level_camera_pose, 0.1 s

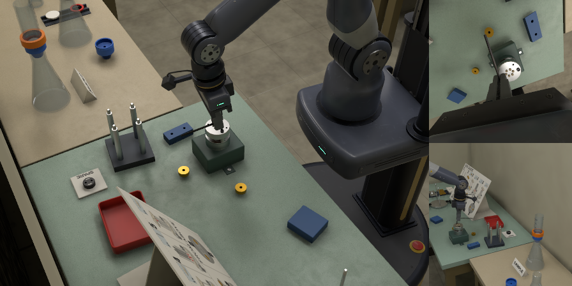R -10 873 913, 11 99 4, -35 0 94, 4. Base. Camera 1009, -1 72 70, 100 2 0
R497718478511599504465500594004 B500500500

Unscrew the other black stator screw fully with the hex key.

R498718478506600503451501587000
